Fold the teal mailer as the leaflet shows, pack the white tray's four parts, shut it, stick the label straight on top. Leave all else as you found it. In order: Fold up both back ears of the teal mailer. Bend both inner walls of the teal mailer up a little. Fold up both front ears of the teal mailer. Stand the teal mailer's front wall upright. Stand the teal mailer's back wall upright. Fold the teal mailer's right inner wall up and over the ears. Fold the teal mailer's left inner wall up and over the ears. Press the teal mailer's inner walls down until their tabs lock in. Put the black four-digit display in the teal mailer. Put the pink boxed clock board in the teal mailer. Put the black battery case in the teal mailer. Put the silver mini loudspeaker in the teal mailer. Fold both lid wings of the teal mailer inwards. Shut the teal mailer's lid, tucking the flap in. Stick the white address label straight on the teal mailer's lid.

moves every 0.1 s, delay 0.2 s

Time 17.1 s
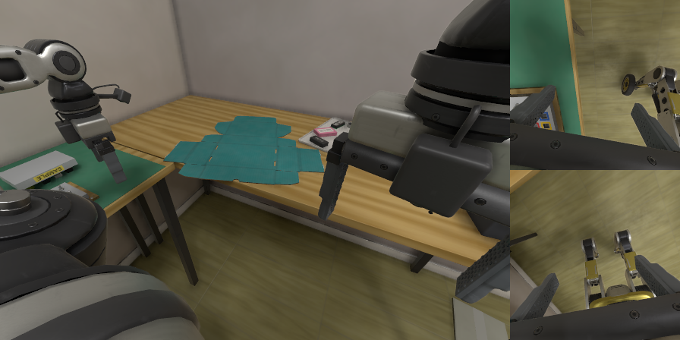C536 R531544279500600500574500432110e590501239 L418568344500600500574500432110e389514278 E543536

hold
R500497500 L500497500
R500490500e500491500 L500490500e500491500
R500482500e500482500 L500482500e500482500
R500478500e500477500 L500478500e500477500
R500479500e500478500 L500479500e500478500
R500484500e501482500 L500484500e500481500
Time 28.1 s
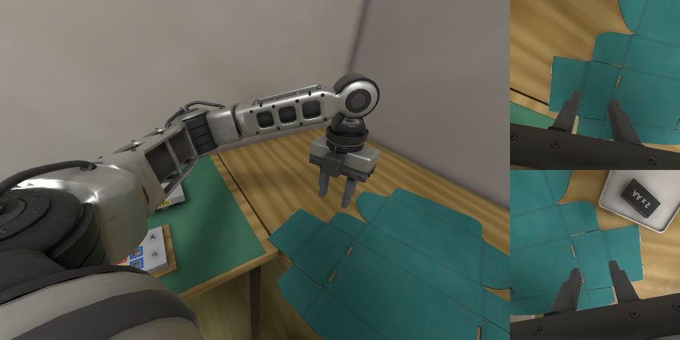C536 R606579267494600506571509430040e616525192 L542578330506600494570491429040e470543341 E543536

hold
hold
hold
E491501
E469503
E438505
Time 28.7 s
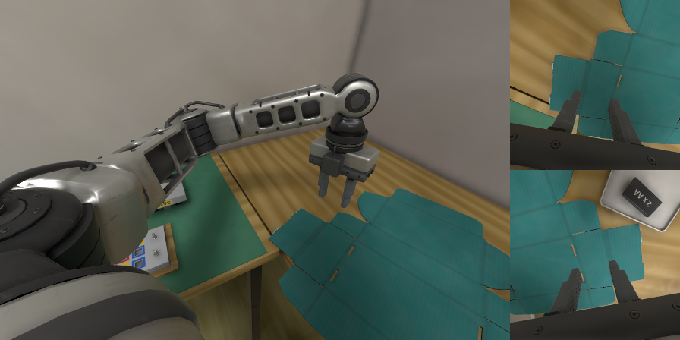C536 R606578267494600506571509430040e616525192 L542578330506600494570491429040e470543341 E543536

E405508
E377511
E356513
E345514
E344514
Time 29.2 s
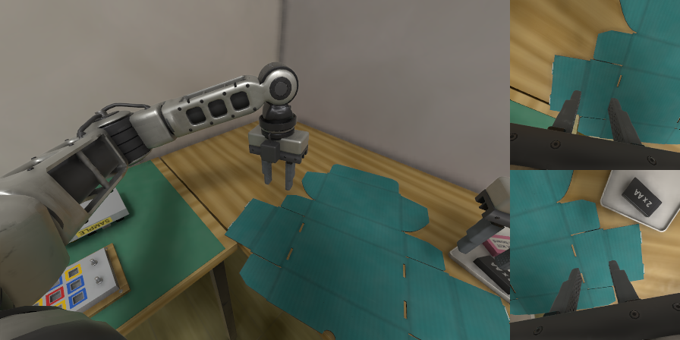C538 R581578307492600503593509465040e621524243 L497577339508600497593491464040e427543319 E518538

E353513
E372511
E400508
E435505
hold
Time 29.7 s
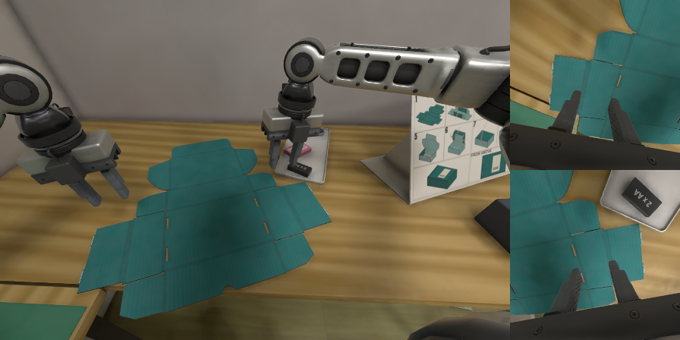C542 R508576342492600497593509535040e581523320 L424576311508600503593491534040e385541249 E477542

hold
hold
hold
hold
hold
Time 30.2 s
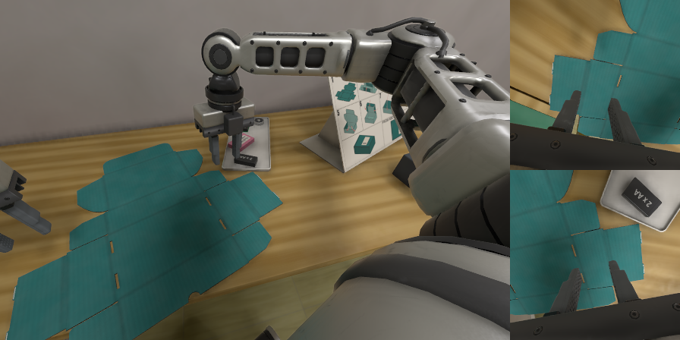C543 R483576341493600495583509555040e558522336 L408576292507600505583491555040e383541223 E464543

hold
E510500
E535500
E568500
E595500
E604500
E592500
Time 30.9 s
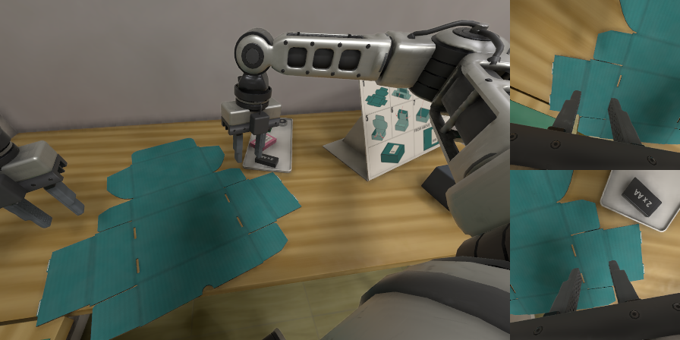C543 R508576342492600497593509535040e581522321 L424576311508600503593491535040e385541249 E477543

E562500
hold
hold
hold
hold
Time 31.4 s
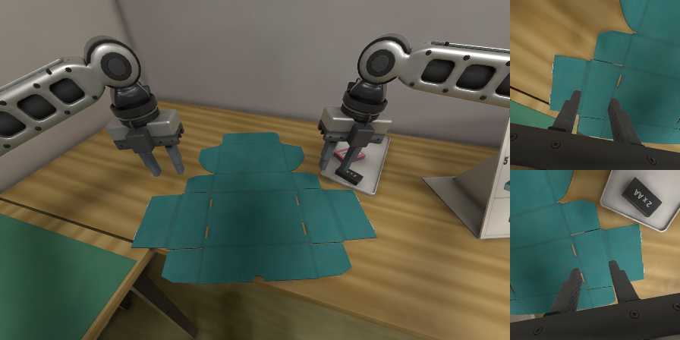C543 R544576333491600500600509503040e606522289 L455576331509600500600491503040e397541285 E496543

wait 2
R499513513 L503512513
R497527526 L505527526
R497541533 L507542533
R497547532 L506548531500499500500
R498547520 L504547520
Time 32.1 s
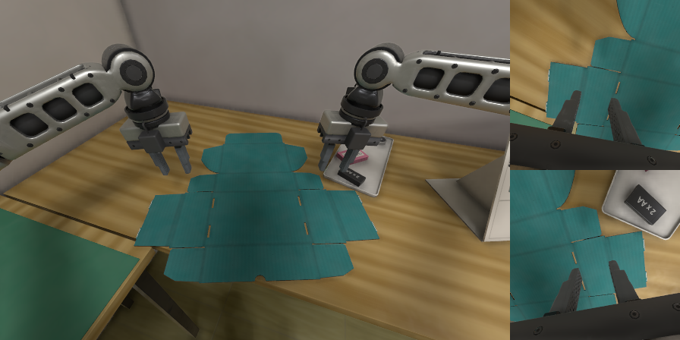C543 R544583340491600500600509503040e601527294 L456583338509600500600491502040e403545289 E496543

R499540508e493514505 L501540508
R500523501 L500523501
L500508500
hold
hold
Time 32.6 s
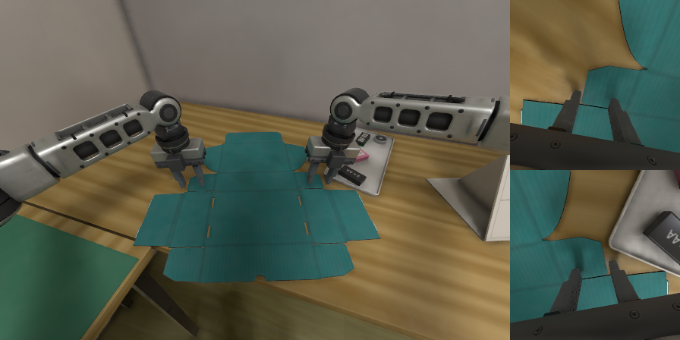C543 R543601347492600500600508503040e597532297 L458601345509600500600491503040e407551290 E496543

R499505500 L500505500
R498509500 L501509500
R495507500 L505507500e503499501
R492502500 L508501500
R493500500 L508500500
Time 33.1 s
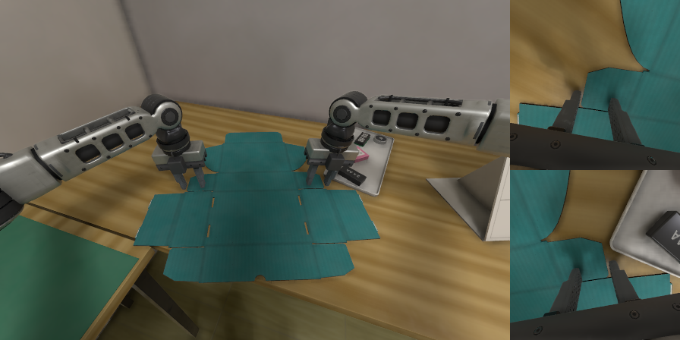C543 R543603347491600500600509503040e597533297 L458603345509600500600491503040e407552289 E496543

R494499500 L506499501500501499500
R493499501 L504499503
R490499502500500502500 L501499505500502498500
R484499504500502502500 L495499510500503498500
R479499507500503502500 L490499515501503498500
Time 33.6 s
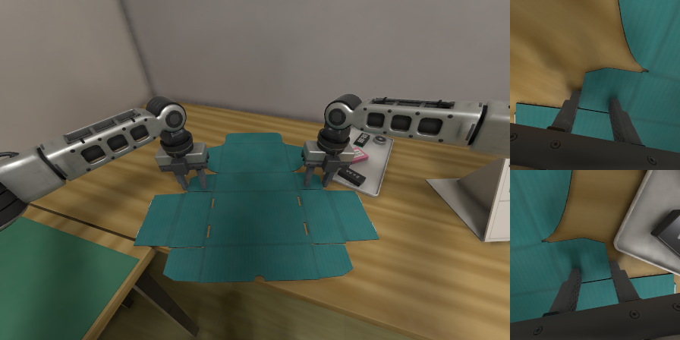C543 R541604348493600500600507502041e595534298 L458604346507600500600493503041e408551290 E496543

R474499509500503502500 L486499519501504498500
R472499509500503502500 L484499522500505498500
R473499509500503502500 L484499521500505498500
R476499508501503502500 L488499517501504498500
R481499506501502502500 L493499513501503499500
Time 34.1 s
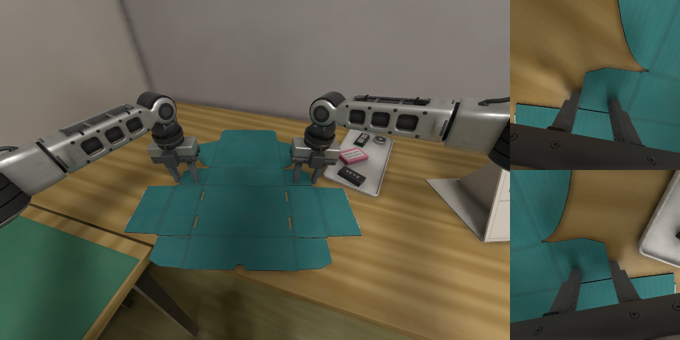C543 R532604352493600500600507496042e586535303 L449604355507600499600493497041e411549292 E496543

R485498503500501502500 L497499509
hold
R493499500
L506499500500501498500
hold
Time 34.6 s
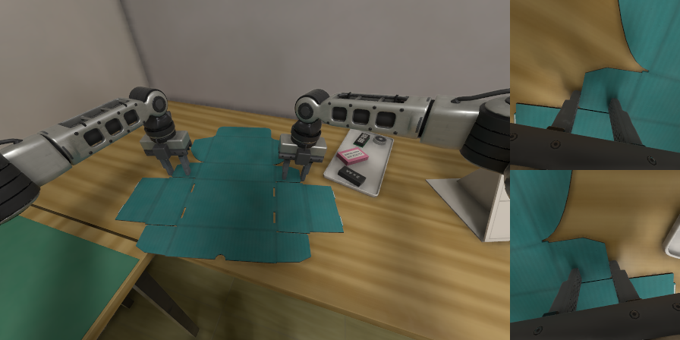C543 R527604354493600500600507493041e582535305 L444604359507600499600493494041e412549293 E496543

hold
R492488501501500504500 L509488500500500496500
R488477501501500506500 L512476499500500494500
R484470501501499510500 L517470499500501490500
R480471500501499514500 L521472498499501487500
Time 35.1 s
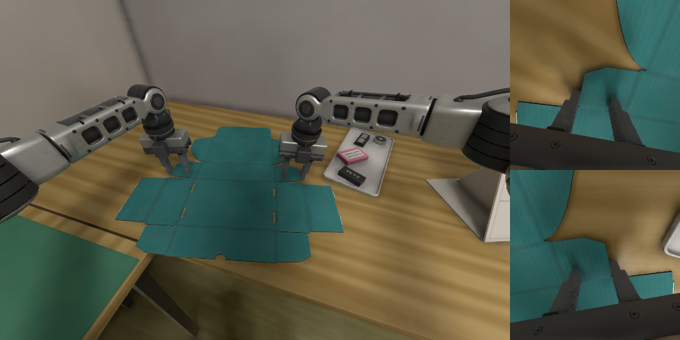C543 R527600354491600501599509493042e583534304 L445600359509600499599491494042e411547293 E496543

R474475501501499517500 L527475498499501483500
R470478501501499520500e507500497 L531479498499501480500
R464484501501499520500e502505499 L536486498498501480500e502505499
R461492502501500518500e496511501 L539493498498501481500e505507501
R459503502500500514500e487514505 L542504497499501485500
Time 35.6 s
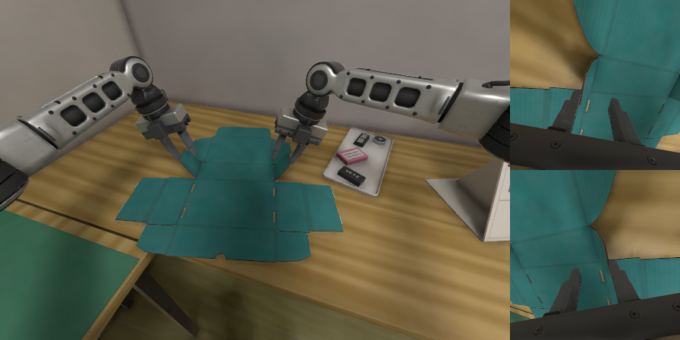C543 R515585355464593503593536494040e586532304 L457585359536593498593464494040e411545294 E496543

R461513502500500510500e483515506 L540514497499500490500
R465524501500500507500e481518506 L535525498499500493500
R472532501500500505500e484520503 L528531498499500494500
R480532502501500505500e487519502 L520531499
R489527501 L511526499500500498500
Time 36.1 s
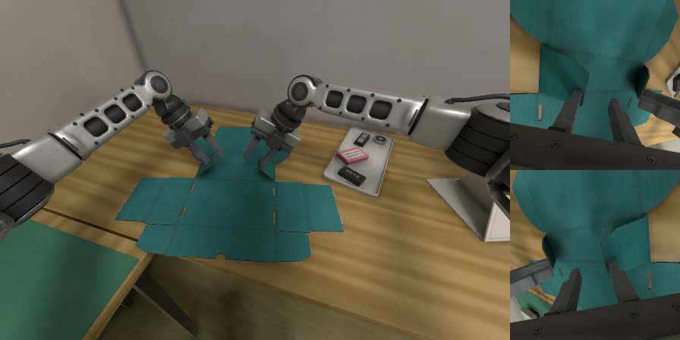C543 R496592356448586503585552494040e578540306 L476593357552585496585448494040e417552294 E496543

R498498502500500497500 L502498503500500503500
R507469503499500491500 L494470504501500509500
R526455496499500485500 L473456499501500515500
R546458483499500481500 L452459489501500519500
R559480473499500482500 L438479481501500518500
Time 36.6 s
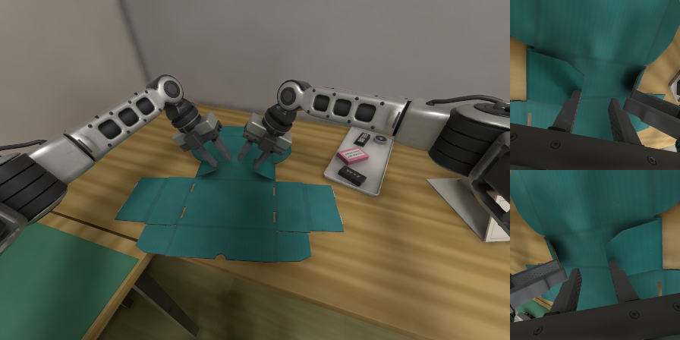C543 R498587356457590503590543494040e576535307 L474587357542590497590457494040e417548295 E496543

R564502467499500485500e545485480 L434501475501500514500e455494476
R565516464499500488500e548493475 L432516472500500511500e453500469
R563520463498500489500e545499472 L433520472500500510500
R561525464498500490500e540503471 L436524472500500510500
R556528467499500490500 L442527475500500510500
